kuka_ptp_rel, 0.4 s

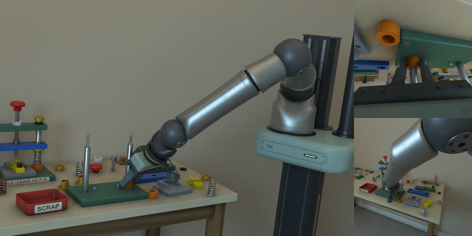R joints -23 71 -49 96 12 24 81, 569 -246 836, 0 -65 -76, 100 -1 0, 28. Torso joints 579. Base. Camera 1640 654 1304, -80 -56 -19, -59 80 9

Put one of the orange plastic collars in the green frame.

GRIP(50.4)
